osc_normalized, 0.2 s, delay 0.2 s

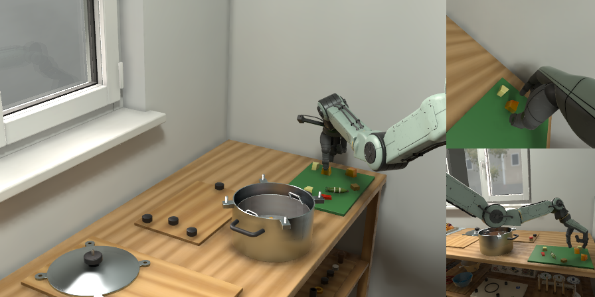R 730 -402 837, -1 1 -100, 41 -91 -1, 34, tips 19 19 149, 20 93 150, 8 52 89, -13 48 79. Base. Camera -448 1210 1662, 67 -64 -37, -68 -73 2

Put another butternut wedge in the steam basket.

[0.001, 0.000, -0.034, 0.000, 0.000, 0.000, 0.58, 0.001, 0.020, 0.000, 0.001, -0.019, 0.000, 0.000, 0.000, 0.000, 0.000, 0.000, 0.000, 0.000, 0.000, 0.000]
